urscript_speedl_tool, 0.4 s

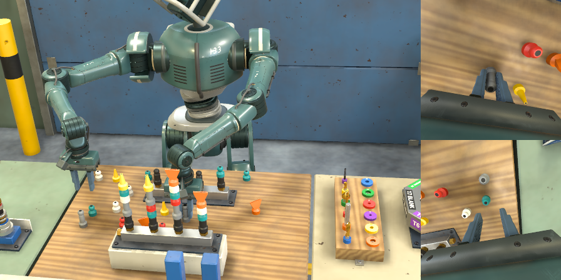R -452 1072 1565, -1 100 1, -99 -1 16, 36. L -140 1151 1505, 0 100 0, -99 0 16, 19. Base. Camera 1179, -3 51 86, 100 6 0

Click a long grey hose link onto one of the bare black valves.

speedl(in_tool([0.000, 0.000, 0.000, 0.00, 0.00, 0.00]), a=5) # right
rq_move(171) # right
speedl(in_tool([-0.005, -0.002, -0.030, 0.00, 0.00, -0.13]), a=5) # left
rq_move(221) # left
set_base([0.000, 0.000, 0.000])
